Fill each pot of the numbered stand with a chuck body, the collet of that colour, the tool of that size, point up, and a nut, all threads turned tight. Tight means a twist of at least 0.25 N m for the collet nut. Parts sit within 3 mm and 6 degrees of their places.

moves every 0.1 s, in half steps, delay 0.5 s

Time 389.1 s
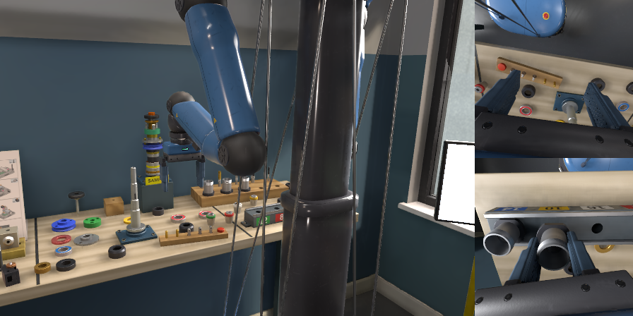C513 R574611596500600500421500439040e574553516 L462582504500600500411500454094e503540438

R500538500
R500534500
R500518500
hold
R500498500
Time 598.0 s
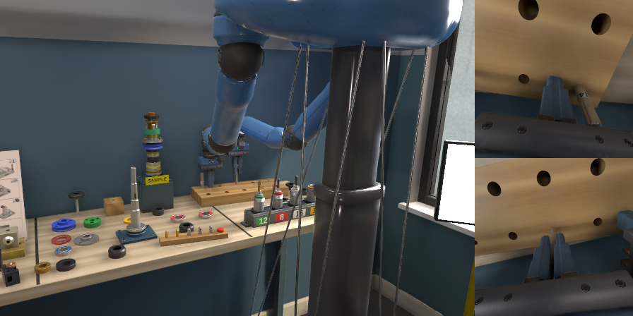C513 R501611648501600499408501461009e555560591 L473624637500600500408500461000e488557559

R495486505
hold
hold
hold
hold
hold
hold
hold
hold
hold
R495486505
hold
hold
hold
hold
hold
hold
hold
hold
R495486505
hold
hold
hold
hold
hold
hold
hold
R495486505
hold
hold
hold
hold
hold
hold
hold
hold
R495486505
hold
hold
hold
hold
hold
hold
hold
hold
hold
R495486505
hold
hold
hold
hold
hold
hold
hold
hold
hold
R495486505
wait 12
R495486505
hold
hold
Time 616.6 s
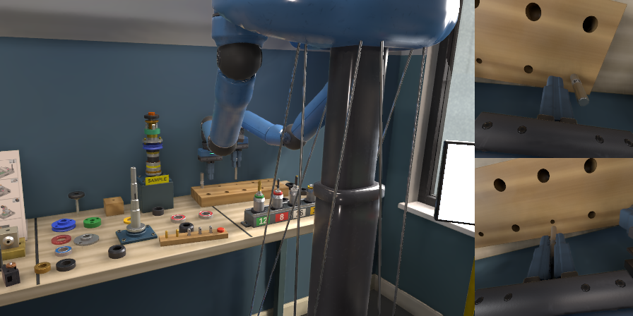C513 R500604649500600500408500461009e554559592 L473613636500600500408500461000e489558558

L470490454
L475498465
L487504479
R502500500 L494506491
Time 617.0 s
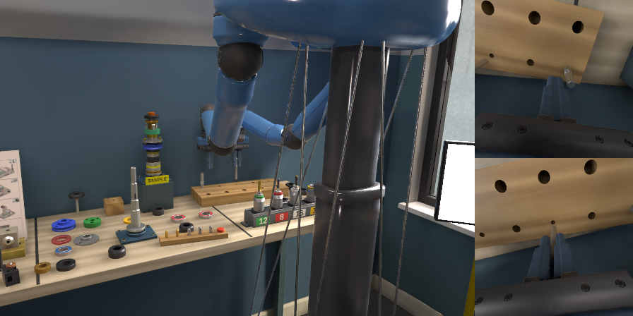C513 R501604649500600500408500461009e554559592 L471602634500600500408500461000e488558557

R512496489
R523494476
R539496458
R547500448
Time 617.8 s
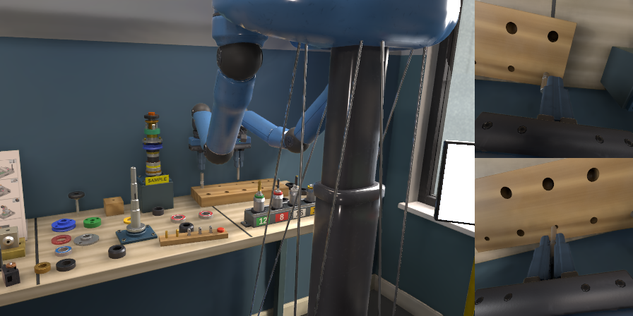C513 R504603646500600500408500461009e556562590 L465601625500600500408500461000e486564550

hold
hold
hold
hold
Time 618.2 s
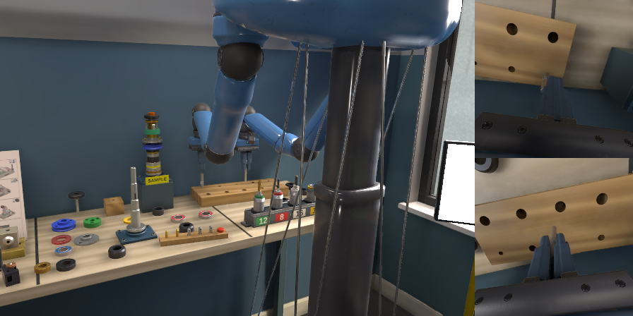C513 R511604638500600500408500461009e563568583 L465601624500600500408500461000e486563550

R501498498
R503496495 L502500500
R503496495
hold
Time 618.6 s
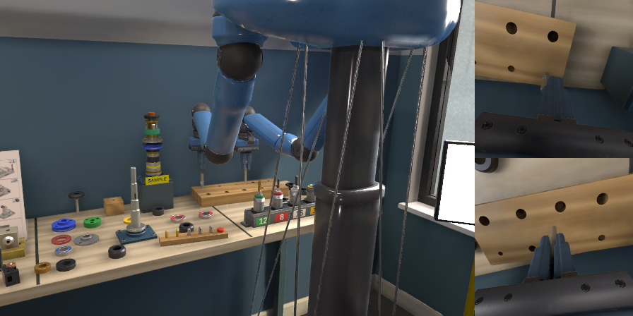C513 R511604638500600500408500461009e563569583 L465601625500600500408500461000e486563550

hold
L500498500
R500492500e502494500 L500492500e500492500
R500478500e502480500 L500478500e500478500
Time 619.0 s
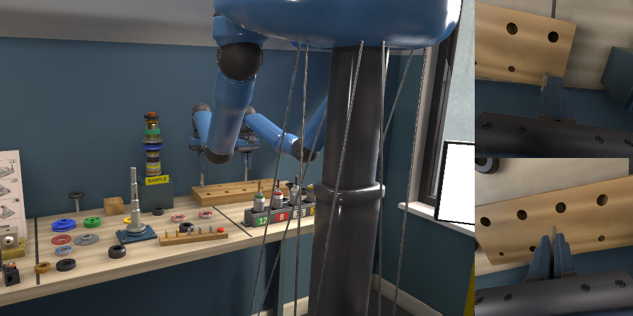C513 R511604638500600500408500461009e563569582 L465601625500600500408500461000e486564550

R500462500e500466500 L500462500e500464500
R501450498e500458500 L501450498e499458502
R501448498e500458500 L501450498e499456502
R500454500e500458500 L500454498e498458500
R500458500e500458500 L500458500e500458500
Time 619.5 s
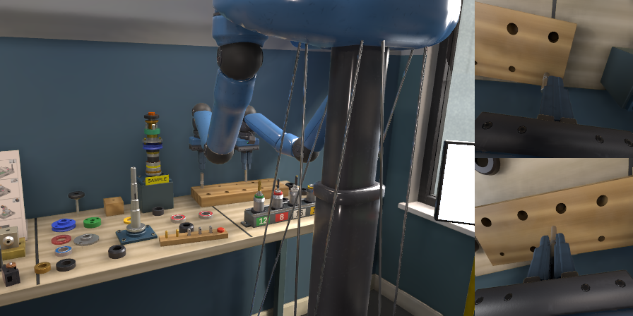C513 R511603637500600500408500461009e563568582 L465600625500600500408500461000e486563550

R500460500e500460500 L500460500e500458500
R500460500e500460500 L500460500e500460500
R500460500e500460500 L500460500e500460500
R500466500e501462498 L502466500e500460498
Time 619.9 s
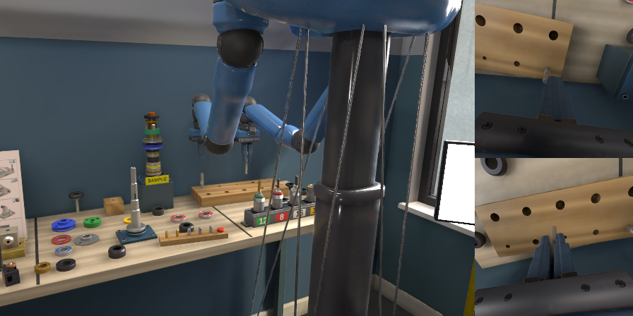C513 R511593637500600500408500461009e563560582 L465591624500600500408500461000e486554551

R500480500e503470497 L501480498e501470496
hold
hold
R500498500
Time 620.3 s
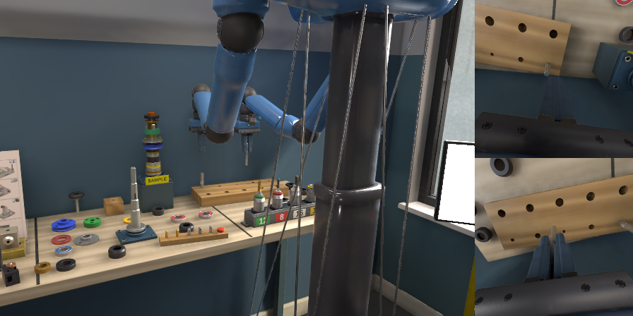C513 R511584637500600500408500461009e563551582 L465581625500600500408500461000e486545551

hold
hold
R509498494 L500498500
R521502485502498501500
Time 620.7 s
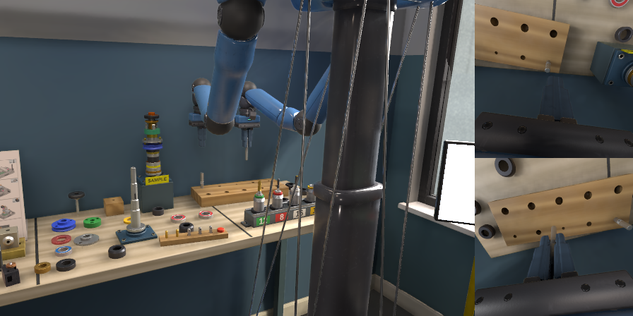C513 R511579637500600500408500461009e563544582 L465577624500600500408500461000e486539550

R542518471
R562532458500498500500
R574538449
R580534446500496500500
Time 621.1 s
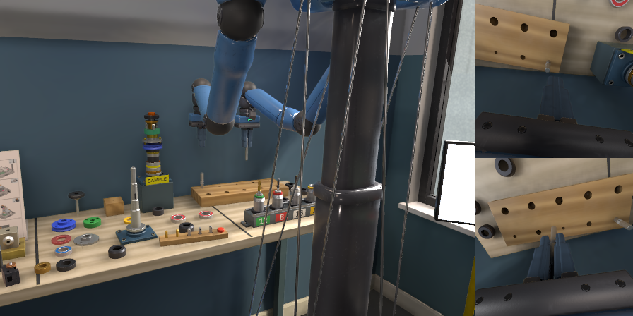C513 R511579638500600500408500461009e563545582 L465577624500600500408500461000e486539550

R582528446500496500500
R582522446498496499500
R583518443498496499500
R583512443500496498500
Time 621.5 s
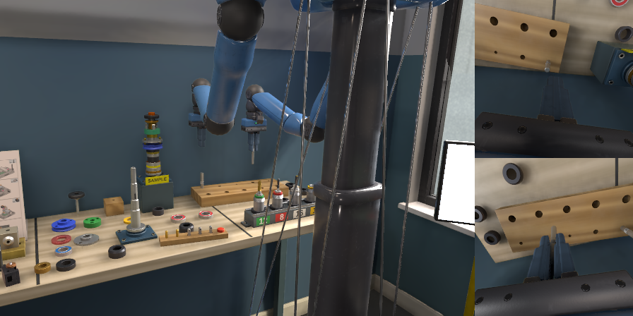C513 R520583632500600501408500460009e571550575 L465577625500600500408500461000e486539550

R583506443
R583502443500498500500
R585496445500496500500
R584492445500496498500
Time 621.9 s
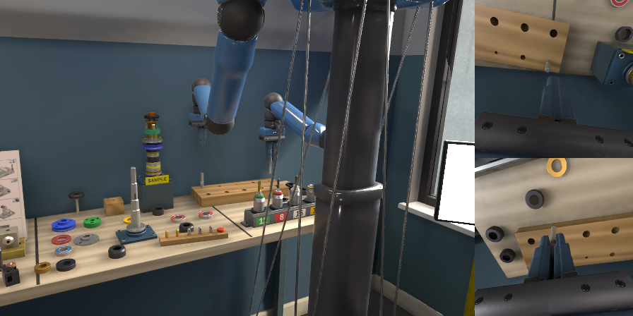C513 R538590620499600500410500457009e585557561 L465577624500600500408500461000e486539550

R572490450
R558490459500498498500
R534498478
R513506493
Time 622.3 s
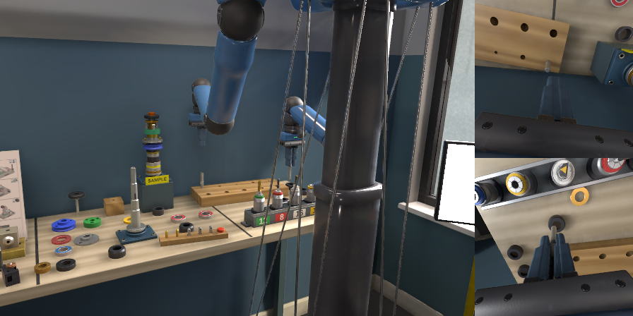C513 R556592608499600500411500455009e598558544 L465577625500600500408500461000e486539550

hold
hold
hold
hold
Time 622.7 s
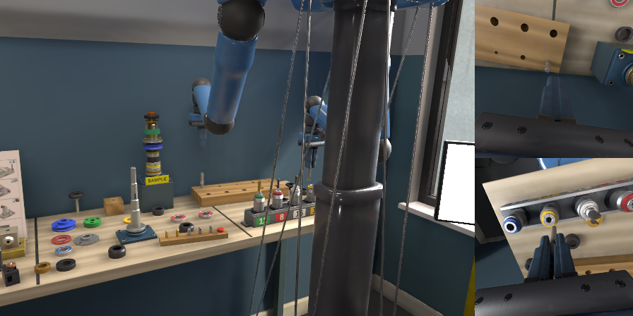C513 R573590597500600500412500453009e605556528 L465577624500600500408500461000e486539550

R500504498498500500500
R498508499496500499500
R498512500
R500514500
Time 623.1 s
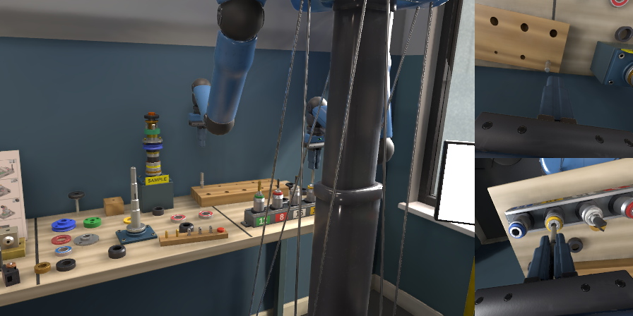C513 R574590596500600500412500453009e606555526 L465577625500600500408500461000e486539550

R502510500
hold
hold
hold
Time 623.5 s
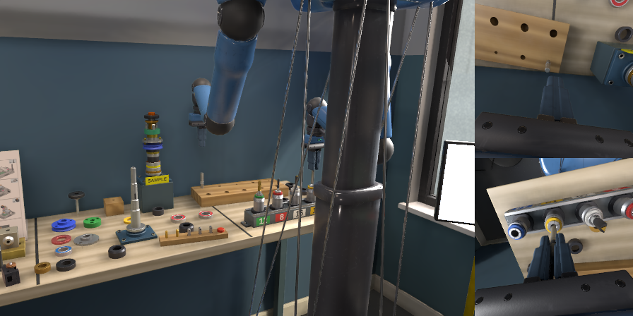C513 R574591596501600499412500453009e605556527 L465577624500600500408500461000e486539550

R500504500
R500510500
hold
hold
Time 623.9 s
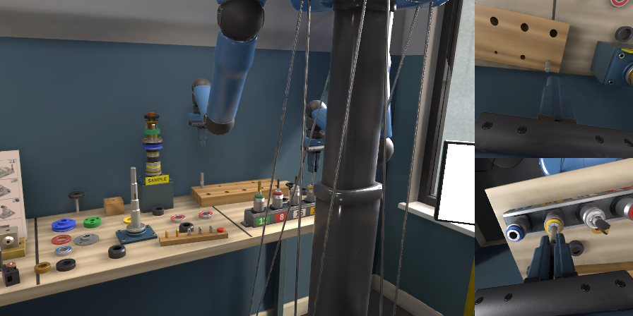C513 R574594596501600498412500453009e605555527 L465577625500600500408500461000e486539550

hold
R500520500
R500542500
R500548500
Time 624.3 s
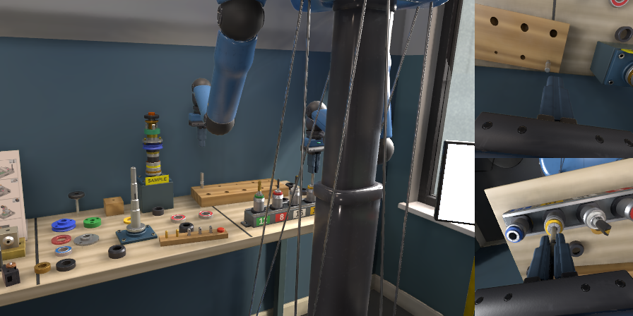C513 R574595596501600498412500453009e606555526 L465577624500600500408500461000e486539550

R500544500
R500530500
R500514500500500500517
hold
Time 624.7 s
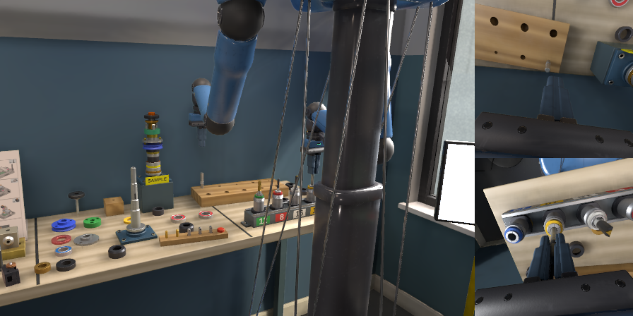C513 R574597596501600498412500453009e606555526 L465577624500600500408500461000e486539550

hold
R500500500
R500496500
R500480500502500501500
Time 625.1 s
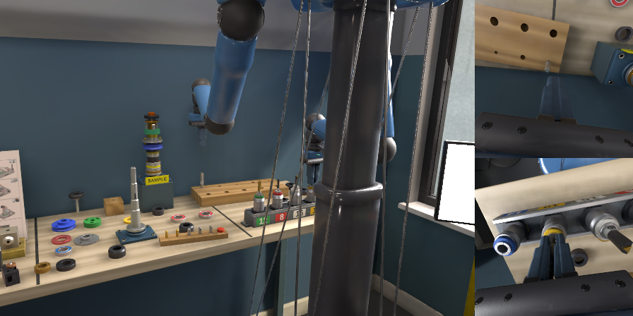C513 R574606596501600498412500453009e606555525 L465577624500600500408500461000e486539550

R500460500504500501500
R500444498
R496438501
R484450510
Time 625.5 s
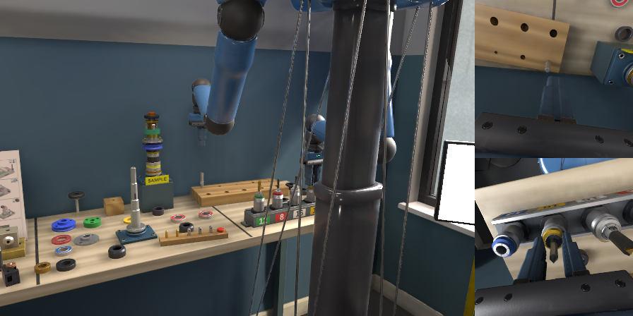C513 R574607596501600498412500453026e606555525 L465577625500600500408500461000e486539550

R468468520
R448486533500502500500
R432498543500502500474
R423504549500502500500
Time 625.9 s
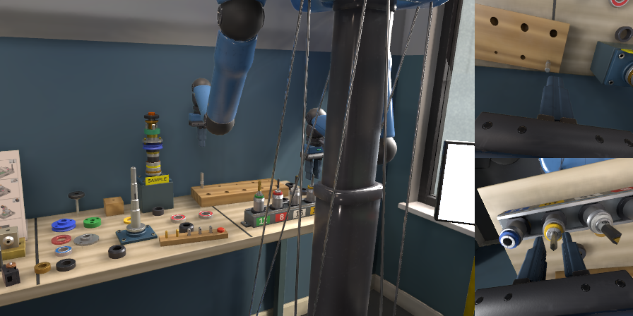C513 R574599596500600500412500453026e607555525 L465577624500600500408500461000e486539550

R418504553500504502500
R414498553
R414492551500502502500
R416488551500502500500
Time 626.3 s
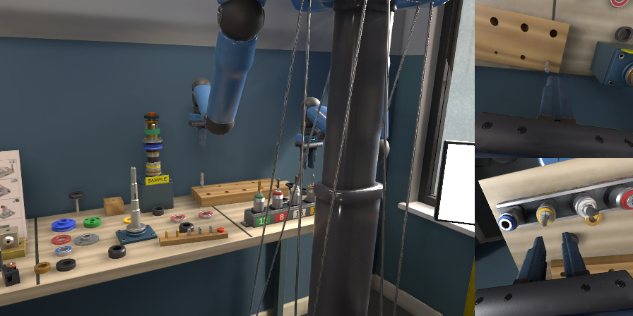C513 R567591600500600500412501453026e604557534 L465577624500600500408500461000e486539550

R418484553500504500500 L500500500500500500532
R418478553 L499502506
R417474551500502502500 L500504510
R421480548500502502500 L501504512
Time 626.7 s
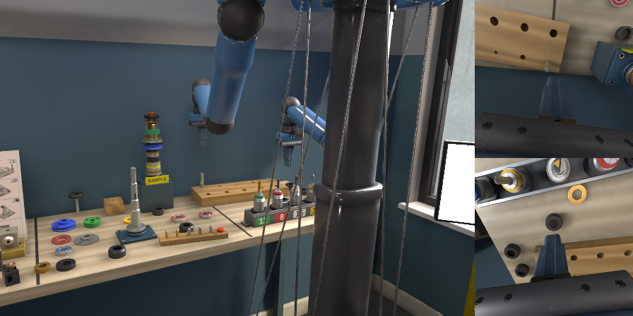C513 R549592612500600500411500455000e594558550 L465577625500600500408500461000e486539550

R421490548500502502500 L499506513
R419496550500504500500 L499506513
R419498550 L499506513
R425500547500502502500 L499504513
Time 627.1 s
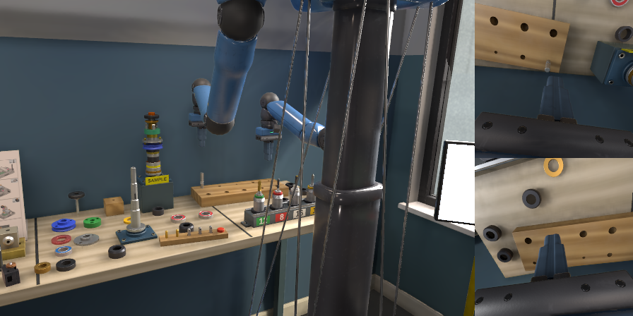C513 R530588623501600500410501457000e580555566 L465577625500600500408500461000e486539551

R436502540 L501506512
R457502527502502501500 L501506512
R477504516 L501504512
R491502506
